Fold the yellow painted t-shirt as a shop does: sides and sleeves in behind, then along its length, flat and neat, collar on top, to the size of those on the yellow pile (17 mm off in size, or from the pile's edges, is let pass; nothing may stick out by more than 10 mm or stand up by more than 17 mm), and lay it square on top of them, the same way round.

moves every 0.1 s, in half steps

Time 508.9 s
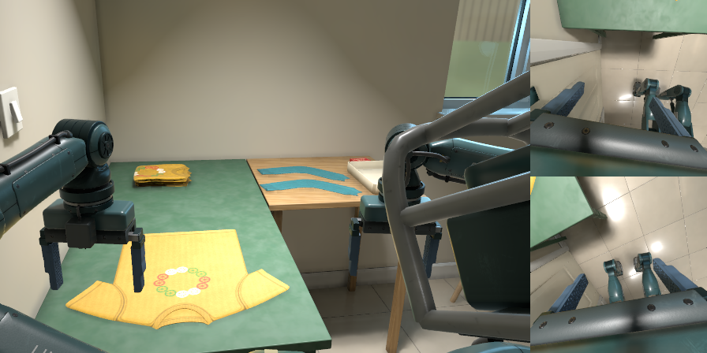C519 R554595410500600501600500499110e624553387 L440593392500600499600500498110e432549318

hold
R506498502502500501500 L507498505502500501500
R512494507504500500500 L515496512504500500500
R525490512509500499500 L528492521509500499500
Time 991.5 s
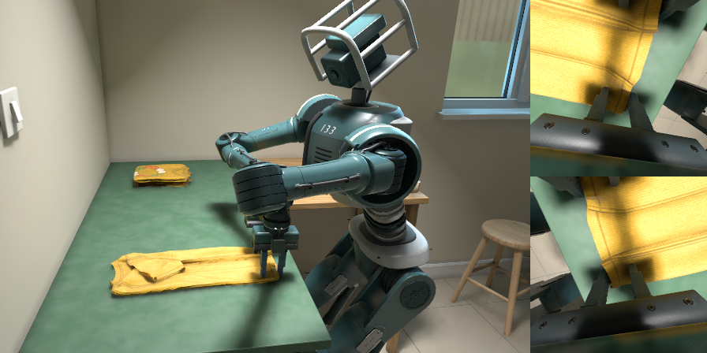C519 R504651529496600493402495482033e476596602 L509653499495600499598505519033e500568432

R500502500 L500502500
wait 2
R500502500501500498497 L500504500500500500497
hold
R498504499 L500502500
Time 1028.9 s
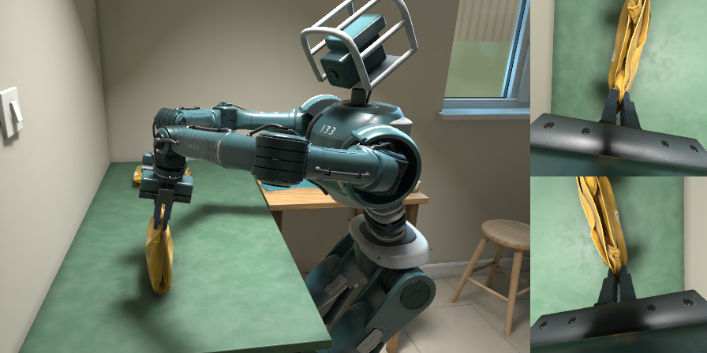C519 R436611517484598487403481483007e470571595 L444613482479598508596519519008e508551425

R536508505498500510500e502498529 L536510507498500510500
R534510507498502510500 L534510507498498510500
R532512506498502510500 L533510504498498510500
R532512506498500510500 L533512504498500510500
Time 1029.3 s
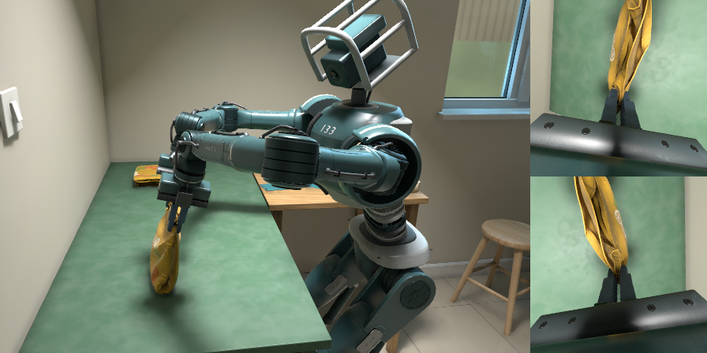C519 R443614519476596486405474484007e471571600 L451615483472596507594526520008e512551421

R532514506498500510500 L532516506498500510500
R530514505498500510500 L530516505498500510500
R530516505498500510500 L530516505498500510500
R530516505498500510500 L530516505498498510500
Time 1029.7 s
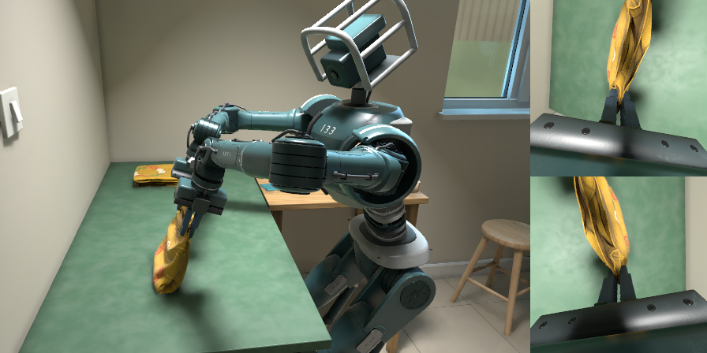C519 R450617520469594484407466484007e472573604 L458618485465593506592534519008e515552418

R530516505499500508500 L530518505496498509500e507496494
R528518504499500508500 L528520504497500507500
R528520506498500510500 L528518506499500508500
R526520506498502510500 L526520506498500510500
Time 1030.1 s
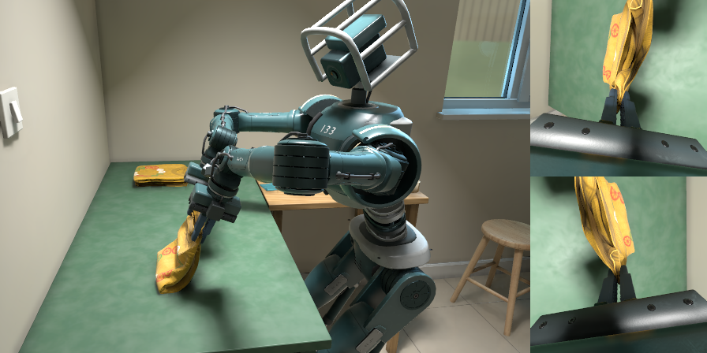C519 R456621521462591483410460485007e472575606 L464622486458591504590540519008e516552417

R526522504499502508500 L526522504498500510500
R526522504499500508500 L526524504499500508500
R526524504497500507500 L526524504499498508500
R524524505496500509500 L524524505498498510500
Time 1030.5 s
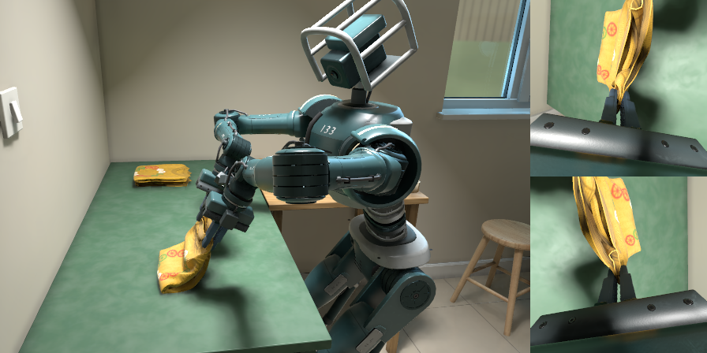C519 R462626522456588482412454486007e473579606 L470627487452588503586546519008e515556416

R524524505498500510500 L522526504498500510500
R524526505499500508500 L522526504497500507500
R522528504499500508500 L522526504497500507500
R522528504498500510500e501512492 L522528504498500510500
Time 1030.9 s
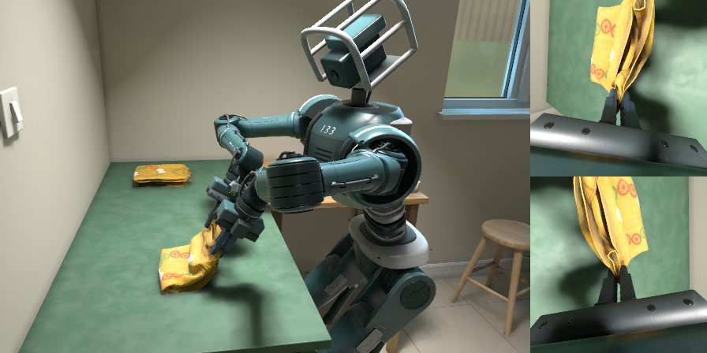C519 R467631523451585481416448487007e473582606 L475633488447585502583552519008e513560417

R522530504498500510500 L520530503498498510500
R520528503499500508500 L520530503499498508500
R518528503499500508500 L518528503499500508500
R515526501499500508500 L515526501499500508500
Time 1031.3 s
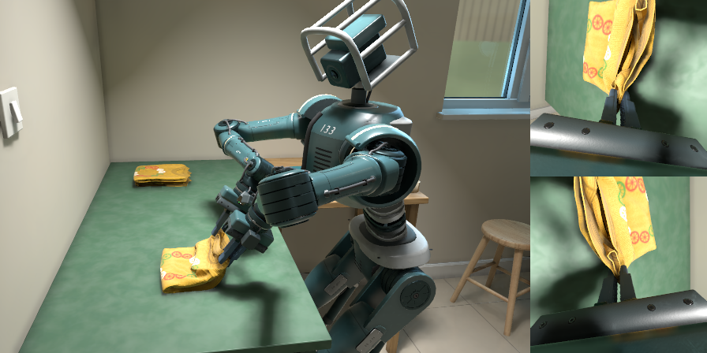C519 R471638524445581480419442488007e474586605 L479639489441581501579558519008e511567419

R512524502499502508500 L510524502497500507500e486522514
R509520504 L508520501498500506500e488516510
R508516501499500504500 L507516503500500504500
R504512500499500504500 L506512500500498504500
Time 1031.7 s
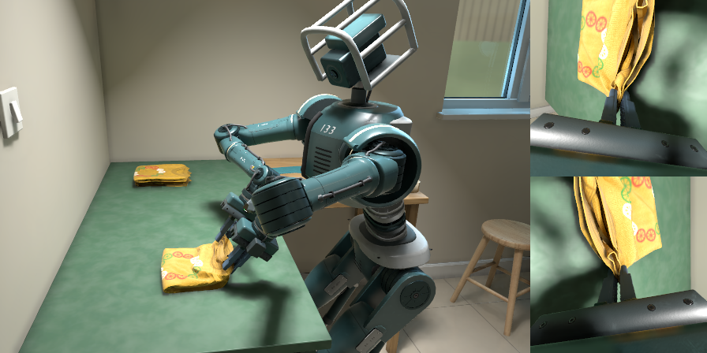C519 R473642524442579480422439489007e474590604 L481644489438578500577561518008e509571420

R504510501499500504500 L503510499
L500504500499500502500
hold
hold
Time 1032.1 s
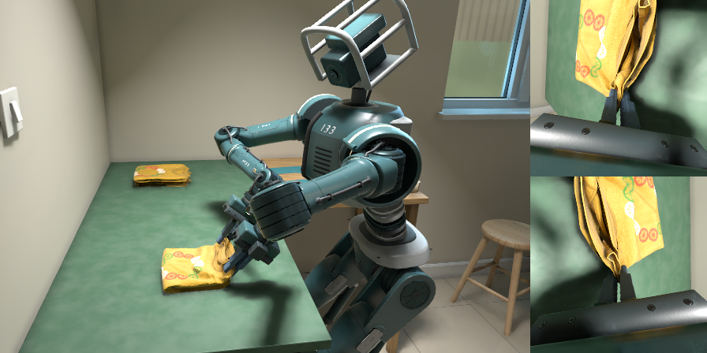C519 R474643525440578479423438489007e474591603 L481645489436577500576563518008e508573421

hold
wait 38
R504506501502500501500 L504504501498500499500
R508510501503500499500 L508510501
R510512502 L510514502497498497500
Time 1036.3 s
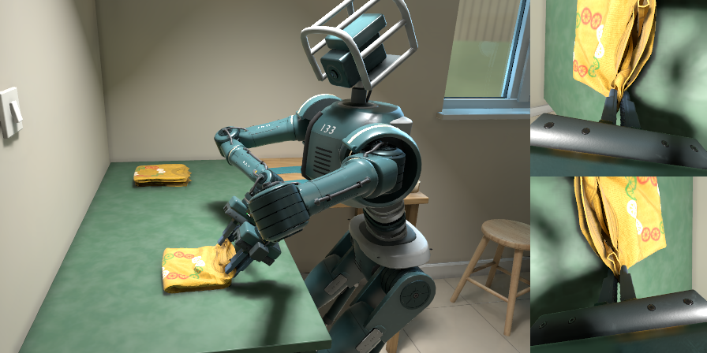C519 R475645525441578480422438489007e475591603 L483646489437578499576562518008e508573421

R510514502501500498500 L510514502497498497500
R512516502501500498500 L510514502497500497500
R512516502501500496500 L511514500497500497500
R510512502 L511514500497498497500
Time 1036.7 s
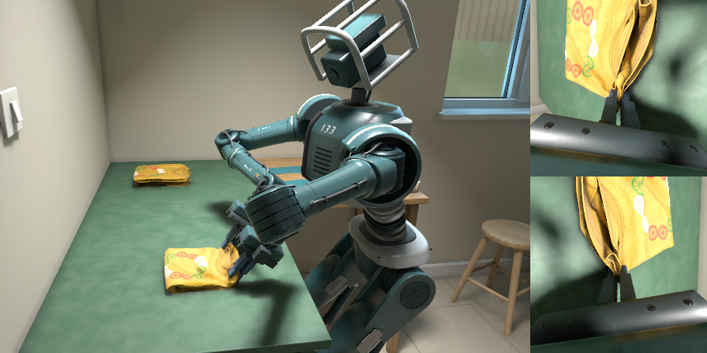C519 R477648525442579481421440488007e475593602 L485649490439579496578561517008e506576423

R507510503503500499509 L508512501497498497508
R502506501 L504506501
R496500499500500500516 L496498499500500500508
R493494497 L492494499
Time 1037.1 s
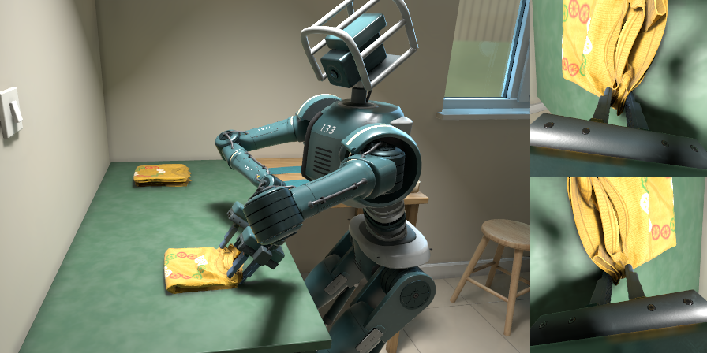C519 R477648525443580481421440488023e475594602 L485650490440580495578560517023e506577424

R492494499500500500508 L494496500500500500507
R492494499 L494494500
R494496500 L494496500
R498496499501500498500 L498496499
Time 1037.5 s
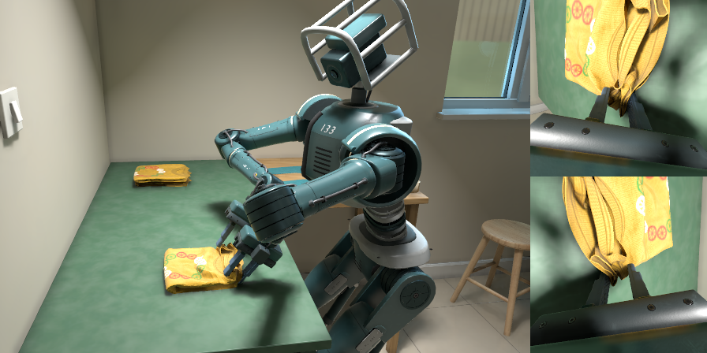C519 R476647525443580481421440488031e475593602 L484649489440580495578560517030e506575424

R504498501501500496500 L504498500499500497500
R508500501501500496500 L510500502500500494500
R514502503502500494500 L512502502501500492500
R516502504501500492500 L516502502501500492500e496490505
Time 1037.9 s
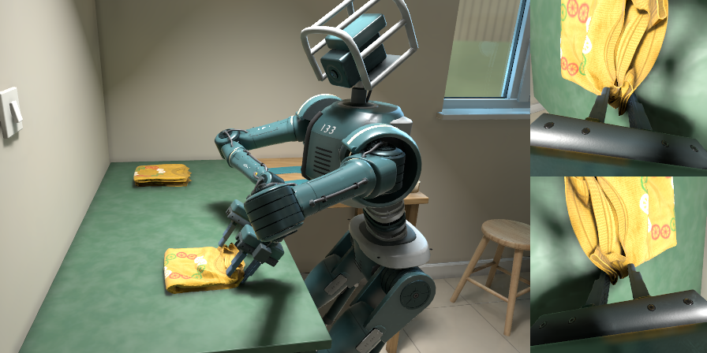C519 R478647526446582482419444487031e475593602 L486649490444582495581556517030e506575424

R518500505502500490500 L518500503501500492503e496490505
R518500505504500489500 L518500503500500489500e499496502
R518500503504500491503 L516502502500500489500
R518502503502500490500 L516502502500500489500
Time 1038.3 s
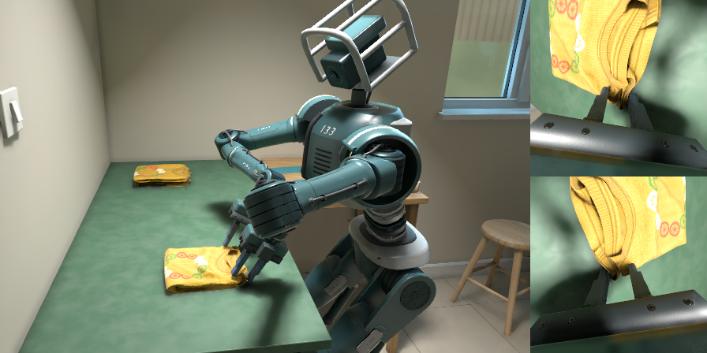C519 R482647526452586484415450486034e475594602 L490649490450586496585550517033e506574424

R518502503502500488500 L518502503500500489500
R516502504502500488500e500494500 L518502503501500487500
R516502502502500490500 L518502505502500488503
R516502504502500490500 L516502504502500490500
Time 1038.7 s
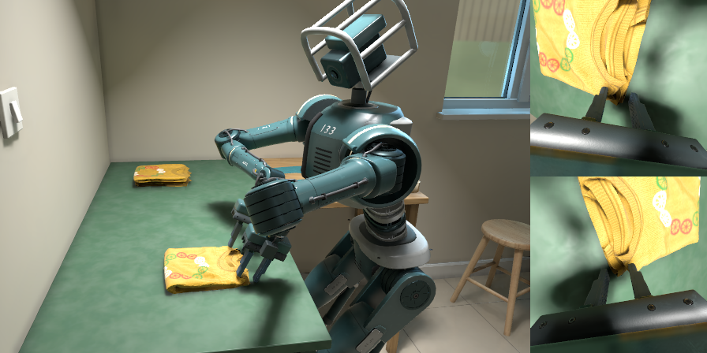C519 R486648527459590485411457485034e475593603 L493650491457590496589543518036e506573424

R518502503502500488504 L518502503500500489500
R516502504502500488500 L516502502501500487500
R516502504502500488505 L516502504501500487504
R516502504502500488500 L516500504500500489500
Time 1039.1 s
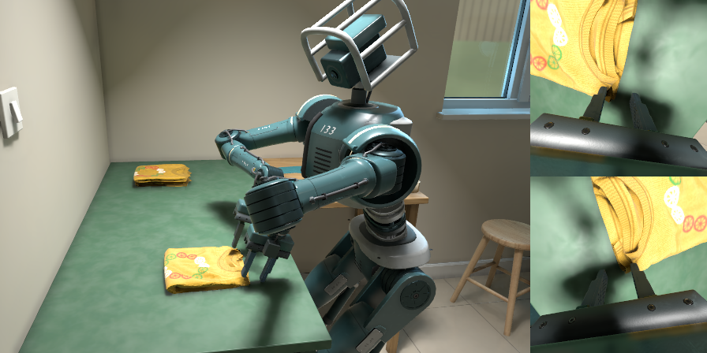C519 R489648528468594487407466484040e475594603 L497650492466594496592535518040e506572424

R516502502502500488503 L516500504500500489503
R516502502502500488500 L516502502501500487500
R516500502502500488500 L516502502499500487500
R514500503502500488500 L514502503501500487500
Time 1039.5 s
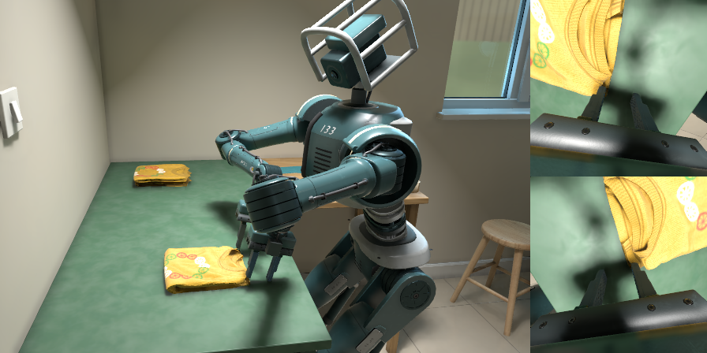C519 R492648528476596489405474483043e475594603 L501650492474597496595526518043e505572424

R512502502502500490503 L511500504500500489503
R510502502501500492500 L508500501499500491500
R508500501 L506500500
R504492501501498496500 L503494499502498494500
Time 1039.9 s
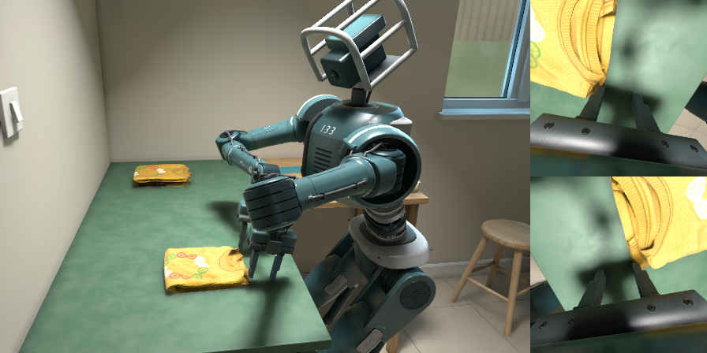C519 R494649529481598490404479483046e476594604 L502650493480598496596521518046e505571425

R502486501502498494500 L502486501503500493500
R498478499501500492500 L500478500501500492500
R499476502501500492503 L500476500500500489503
R499474502501500492500 L500474500502500490500
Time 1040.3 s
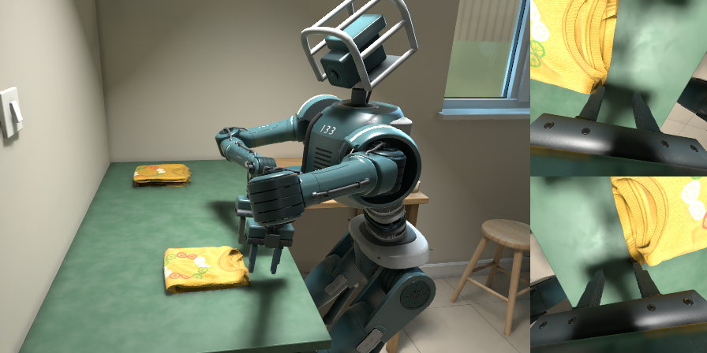C519 R494644529486599491403485482049e475592605 L502646493487599497597514518049e506568423

R499474502501500492500 L500474500502500490500e507474494
R499474502501500492500 L500472500502500490500
R499474502501500492500 L500474500502500490500
R500478500503500493500 L500478500502500490500
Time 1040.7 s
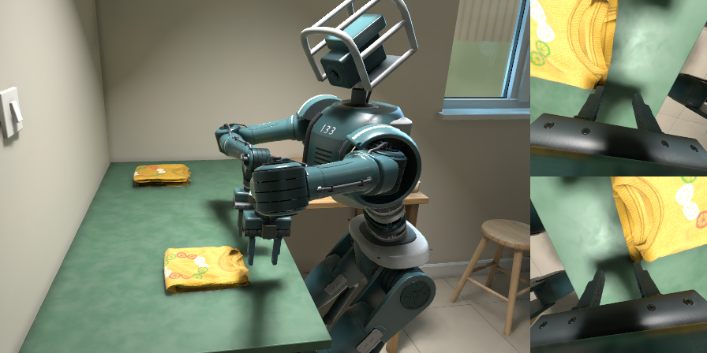C519 R494638529493599491402491482049e474589605 L502640493494600499598506519049e508563422

R500482500502500494500 L500482500501500492500
L500490500501500496500
L500496500
R500500500
hold
